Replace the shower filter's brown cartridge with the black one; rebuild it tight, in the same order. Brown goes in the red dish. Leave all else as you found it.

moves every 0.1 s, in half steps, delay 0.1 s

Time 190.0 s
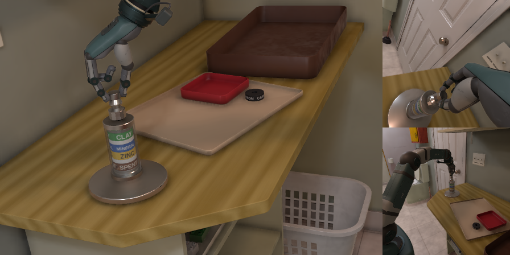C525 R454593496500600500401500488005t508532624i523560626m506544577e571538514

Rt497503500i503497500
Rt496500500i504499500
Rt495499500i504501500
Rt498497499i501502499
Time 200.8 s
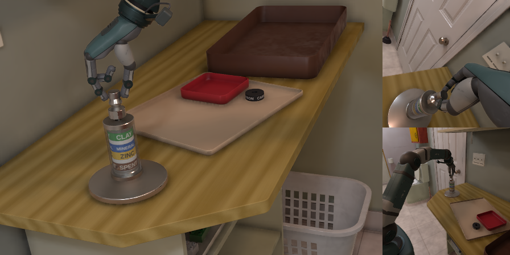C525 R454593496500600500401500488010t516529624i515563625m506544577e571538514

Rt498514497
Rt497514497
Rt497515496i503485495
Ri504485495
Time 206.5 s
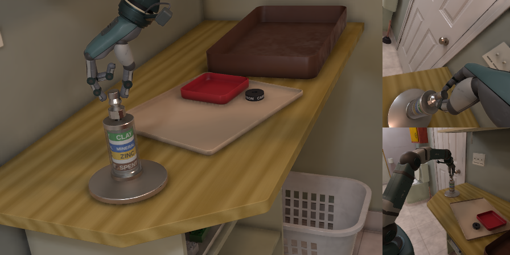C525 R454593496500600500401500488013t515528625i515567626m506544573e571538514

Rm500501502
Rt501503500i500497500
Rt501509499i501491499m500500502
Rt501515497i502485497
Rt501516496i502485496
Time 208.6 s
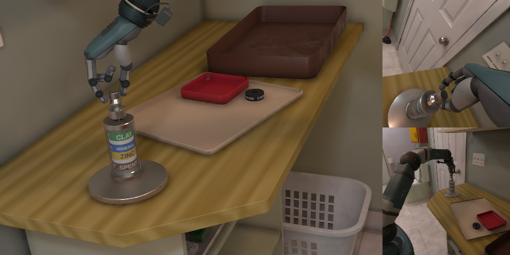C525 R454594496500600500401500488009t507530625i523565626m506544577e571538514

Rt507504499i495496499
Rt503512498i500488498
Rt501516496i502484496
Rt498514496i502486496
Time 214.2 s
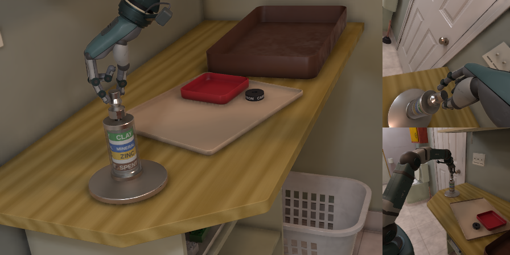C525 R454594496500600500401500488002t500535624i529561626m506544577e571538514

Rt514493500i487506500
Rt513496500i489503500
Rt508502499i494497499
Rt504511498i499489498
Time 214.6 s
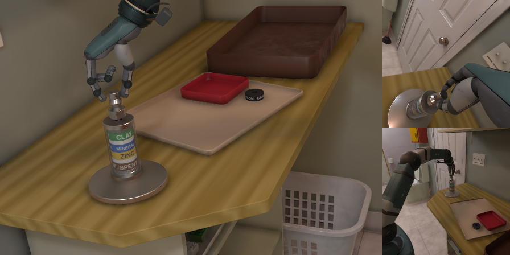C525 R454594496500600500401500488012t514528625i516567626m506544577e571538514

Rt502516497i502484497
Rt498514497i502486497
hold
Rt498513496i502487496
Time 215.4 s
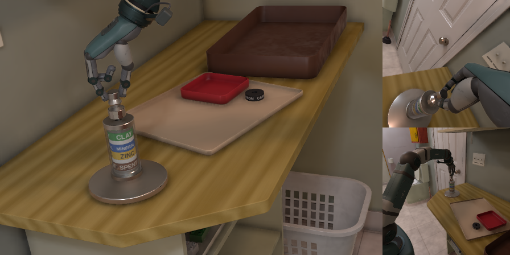C525 R454593496500600500401500488006t511532624i516562626m506544577e571538514

hold
hold
Rt506513497i501489496
Rt505506499i501496498
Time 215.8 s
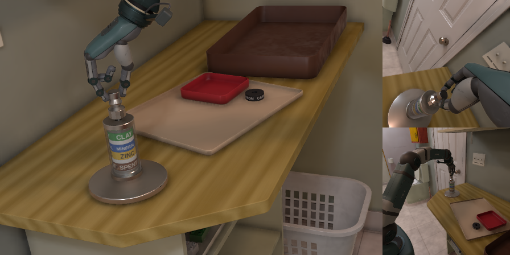C525 R454594496500600500401500488005t508532624i518561625m506544577e571538514

Rt502498500i501504500
Rt501496500i501506500
Rt501496500i499504500
Rt503497500i498503500
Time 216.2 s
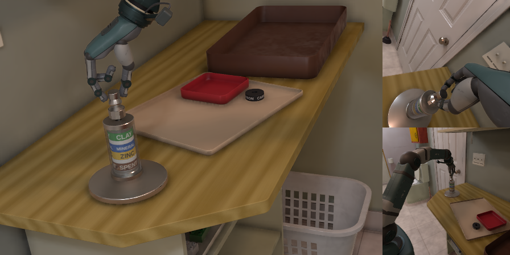C525 R454593496500600500401500488009t510530624i519565625m506544577e571538514

Rt504499500i497501500
Ri497501500
Rt499500500i500499500
Rt501499500i499500500m500500498
Rt502499500
Rt502505500i498496500
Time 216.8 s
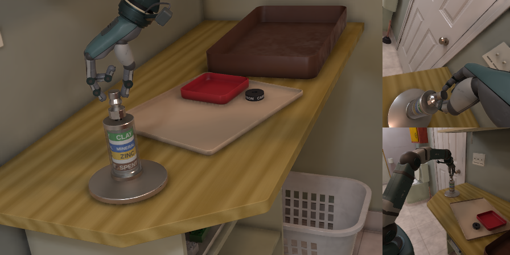C525 R454593496500600500401500488014t513527624i516567625m506544576e571538514

Ri499496500
Ri500495500
Rt500499500
Rt501505498i501494498m500499499
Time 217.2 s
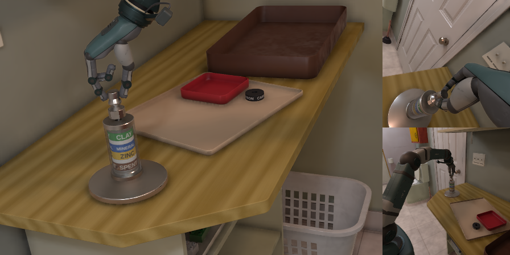C525 R454593496500600500401500488009t515530625i515564626m506544575e571538514

Rt502512497i502489497m500500497
Rt502518495i502486495
Rm500500497
Ri502486495m500500497
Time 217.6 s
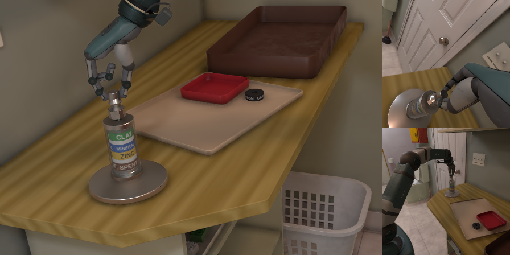C525 R454593496500600500401500488007t515531624i515562625m506544572e571538514

Rm500500497
Rm500500497
hold
R500496500m500500497
R500492500
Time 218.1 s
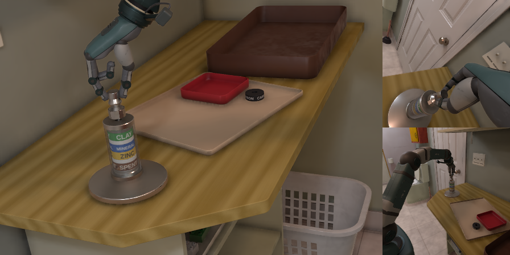C525 R454594496500600500401500488007t515531624i515562625m507544568e571538514

R500490500
R500490500m500500497
R500492500
hold
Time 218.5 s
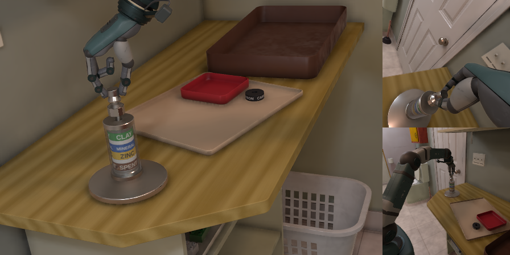C525 R454592496500600500401500488007t515531624i515562625m507544566e571538514

Rm500501498
hold
R501498502
R503488503
R506478507
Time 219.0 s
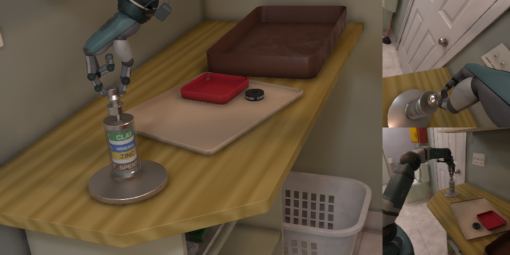C525 R454592496500600500401500488008t515531624i515562625m507545563e571538514

R522484519500504500500
R542498536499506498500
R561510551500508500500
R570524561500508500500
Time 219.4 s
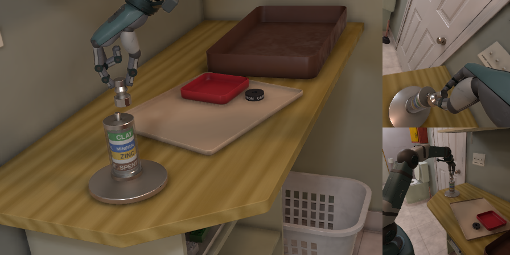C525 R459589500500600500400500490008t515531624i515563625m507545563e576533516

R575532566500510500500
R573536564499512498500
R570540563499512498500
R568544562502510499500
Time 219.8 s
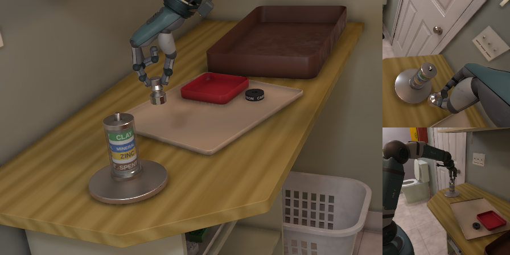C525 R475596513500600499400500498008t515531624i515563625m507545563e590524520

R562550557502510499500
R554554551499510498500
R546560543499510498500
R537566535500508500500
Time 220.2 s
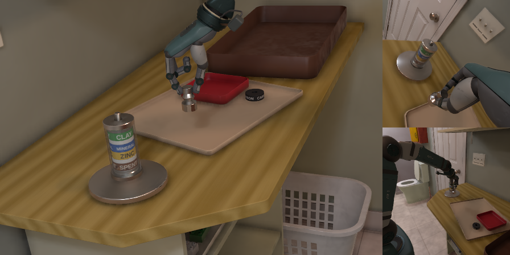C525 R489607525500600500400500506008t515531624i515563625m507545563e599521522

R527568528
R518568518501502498500
R509556510499502498500
R504542505
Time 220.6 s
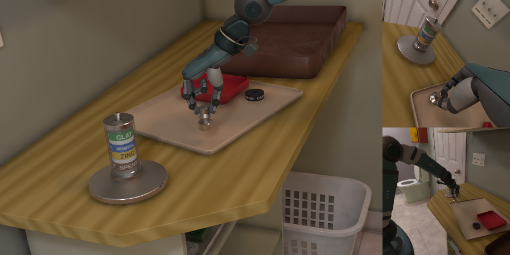C525 R495622531500600500401500510008t515531624i515563625m507545563e598521524

R501522502
hold
hold
hold
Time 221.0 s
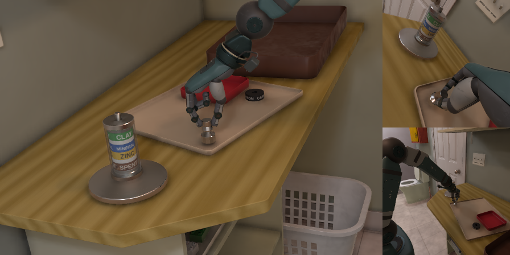C525 R495628531500600500401500511008t515531624i515563625m507545563e595522524

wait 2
R500504500
R500508500
R500510500
R502510499
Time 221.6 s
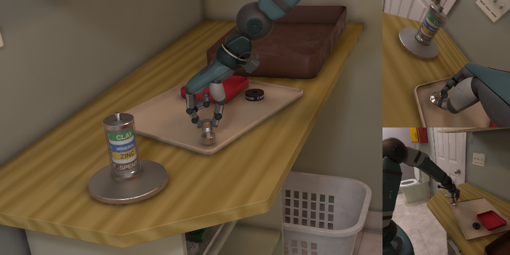C525 R495628531500600500401500511008t515531624i515563625m507545563e594523524

R502510499
hold
R500498500
hold
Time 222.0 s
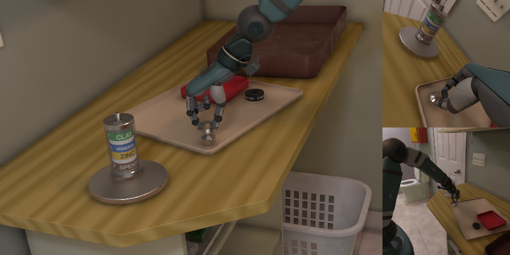C525 R495629531500600500401500511007t515531624i515562625m507545563e594523524

hold
hold
hold
hold
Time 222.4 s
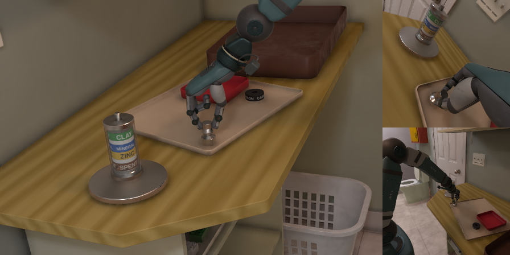C525 R495629531500600500401500511008t515531624i515562625m507545563e594523524

R501500502t501508498i501493498
Rt499500500i500499500
Rt500498500i500502500
Rt500496500i500504500
Rt500492500i500507500m500500502
Ri500507500m500499506
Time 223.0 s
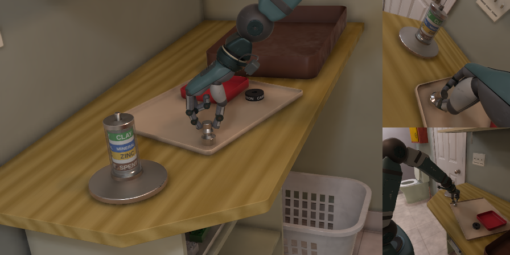C525 R495629531500600500401500511013t515528624i515566625m507545563e594523524

Rt500496500i500504500
Rm500500506
Rm499500506
hold
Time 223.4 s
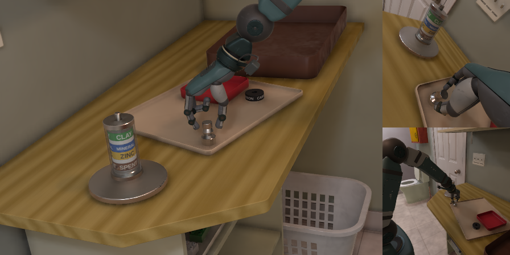C525 R495629531500600500401500511020t515523624i515571625m507544570e594523524

Rm500499504
Rm500500502
Rm500500501
R500492500t501488500i500512500
R500476500t501481500i500519500
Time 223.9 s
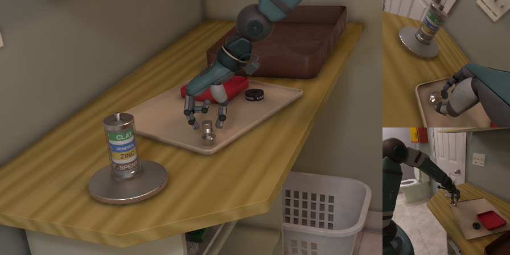C525 R495629531500600500401500511020t515523624i515571625m506544574e594523524

R497454497i500516500
R491434492496502501500
R478426481492508500500
R457428467486514502500i500501500
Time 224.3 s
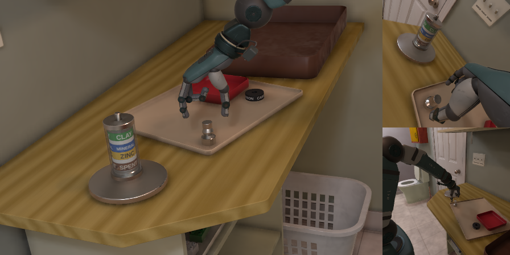C525 R494620530500600499401500512046t515505625i515589625m506544574e598521524

R441438455480518504500
R434448446478520504500
R431456443477520507500
R430464439476520509500
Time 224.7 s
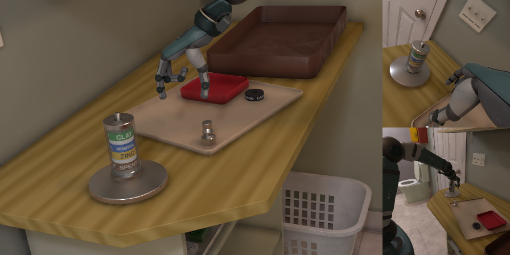C525 R483606521497599485403501524048t516503624i515590625m506544574e596522522

R430468439476520509500
R431472441476518509500
R433478442478516511500
R438484445478514511500
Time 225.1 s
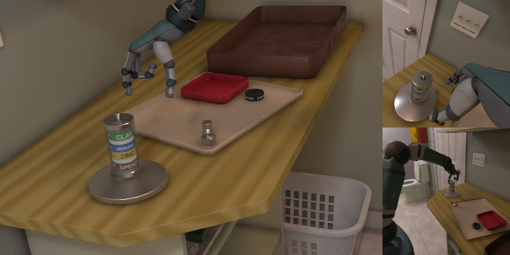C525 R467598507488594469407501538048t516504624i515590625m506544574e587526519

R449494454482512509500
R466508468488508508500
R480512483
hold
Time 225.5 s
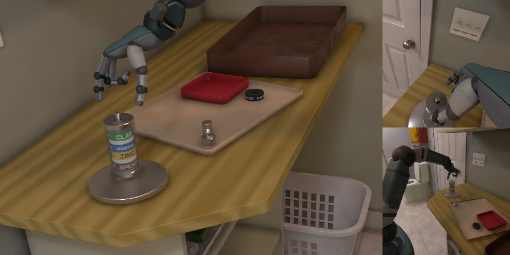C525 R456597497479588458411501545048t516504624i515590625m506544574e579531517

R499500498499500502500
hold
R500500500500500500500
R501508502
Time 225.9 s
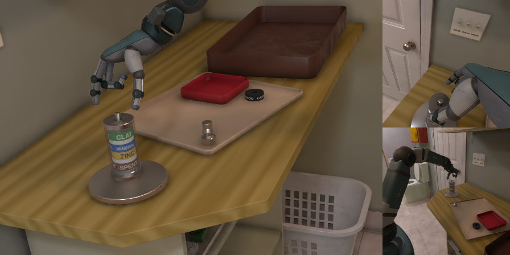C525 R455598496478588457411500546048t516504624i515590625m506544574e579531516

R501520502
R500532500
R500544500
R500544500
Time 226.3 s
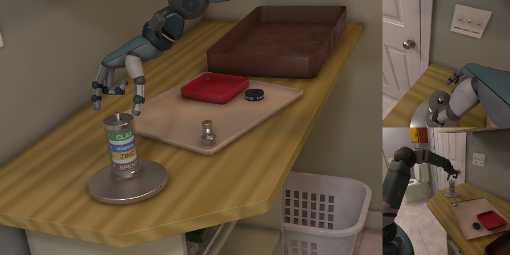C525 R455602496478588457411500546048t516504624i515590625m506544574e578532516

R501534502
R501520502
hold
hold
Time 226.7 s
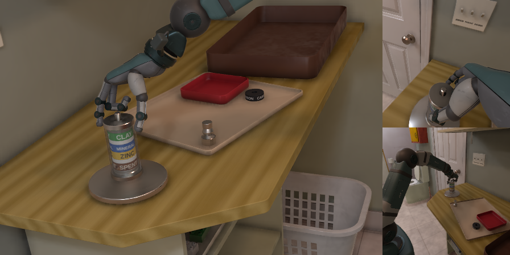C525 R455609497478588457411500546048t516504624i515590625m506544574e576533516

hold
Rt500505500i500494500
hold
hold
Rt499504500i500495500
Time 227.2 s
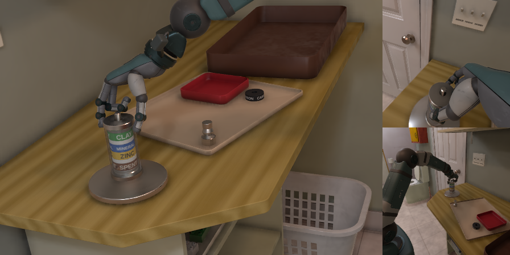C525 R455609497478588457411500546042t516507624i515585625m506544574e576533516

Rt499504500i500495500
Ri500495500
Rt500499500i500495500
Rt500501500i500498500
Rt501508499i501493499m500500498
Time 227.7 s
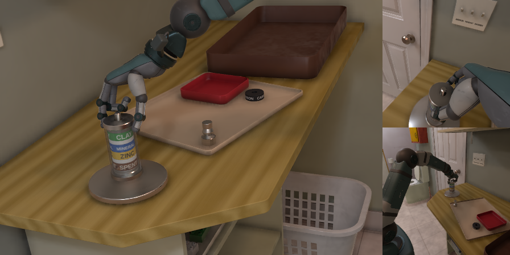C525 R455609497478588457411500546038t515509625i515579625m506544574e576533516

Rt501516499i501488499m500500497
R502490499t501517499i501485498m500500497
R500472500t501517498i501483497m500500497
R500454500m500500497
R500442500m500500497
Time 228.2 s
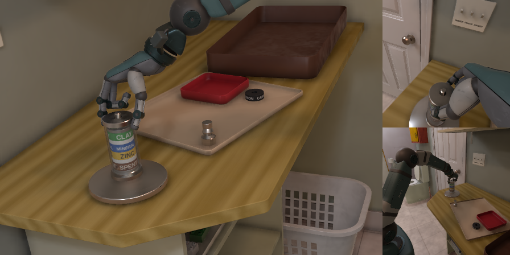C525 R455607497478588457411500546034t515512625i515579625m506544571e576533516

R500436500t501517498m500500497
R500436500
R500436500m500500497
R500436500
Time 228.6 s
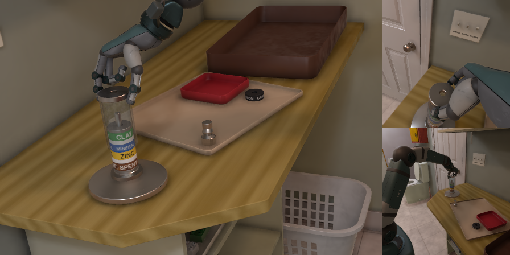C525 R455594497478588457411500546035t515511624i515578625m506544567e579531516

R500438500m500500497
R502438499
R506446507
R512462519500504500500m500501499
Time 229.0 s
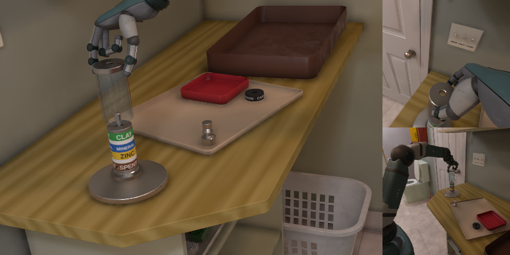C525 R455580497478588457411500546035t515511624i515578625m506544564e581529517

R522480541500506500500
R538496566500510500500
R549508584500514500500
R552516593500516500500
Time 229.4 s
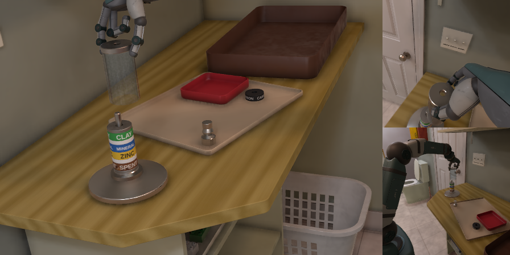C525 R460575505476588459413500550035t515511624i515578625m506545563e587526519

R553522595500516500500
R552528593500518500500
R548534588499516498500
R544544581501516498500
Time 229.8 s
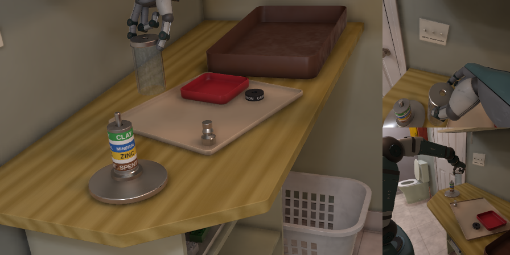C525 R471580525470587462421500561035t515511624i515578625m506545563e598521523

R538554572500514500500
R533562563500512500500
R527568550502510499500
R521572538502506499500
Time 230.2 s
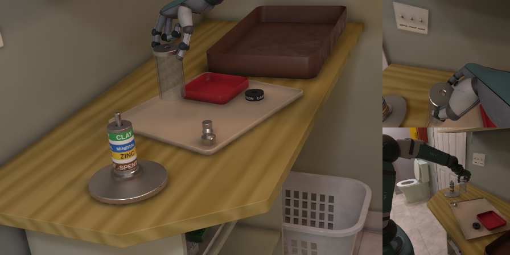C525 R479591540467587465428500569035t515511624i515578625m506545563e602520526

R514574525500504500500
R507572517500504500500
R505560511t500517498
R504542505
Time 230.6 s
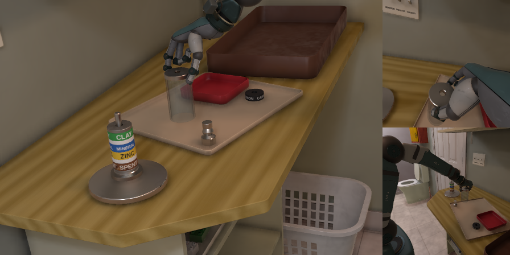C525 R482608546465588466430500572035t515511624i515578625m506545563e598521528

R501528502
R500522500
R500514500
hold
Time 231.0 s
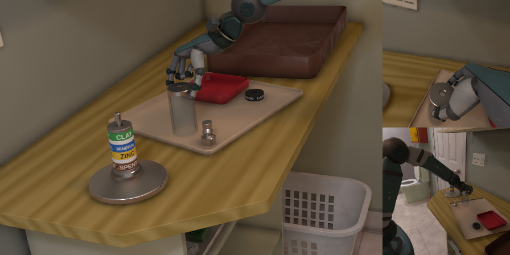C525 R482615547465588467430500572035t514512624i515578625m506545563e595523529

hold
hold
Rt501513499i502487499
Rt500504500i500496500
Rt500499500i500501500
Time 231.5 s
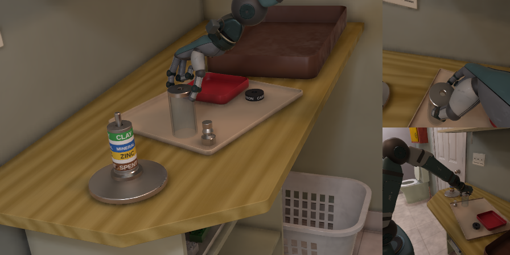C525 R482616547465588467430500572035t514512624i515578625m506545563e595523529

Rt500497500i500503500
Rt500495500i500504500
Rt500490500i500511500m500499505
Rt501494500i500509500m500498507
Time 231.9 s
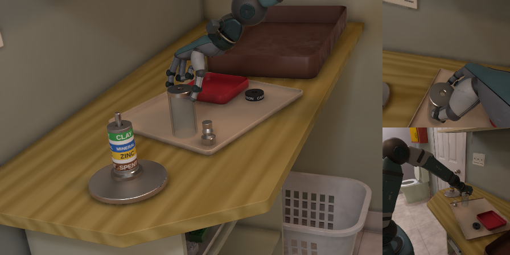C525 R482616547465588467430500572040t514509624i515582625m506545563e595523529

Rt501498500i500505500m500498508
Rm500500506
Rm500501504
hold
